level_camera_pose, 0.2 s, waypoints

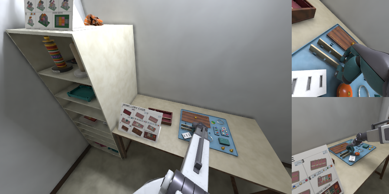R 474 900 578, 0 100 0, 33 0 94, 1, tips 18 33 104, 19 62 104, 7 36 87, -9 32 78, -18 32 70. Base. Camera 934, 0 63 78, 100 0 0
R619725394500600500533500594001t500500500i500500500m500500500r500500500l500500500 B500500500

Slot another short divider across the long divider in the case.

R618729395500600500533500594002i500501500r500500499 B500501500
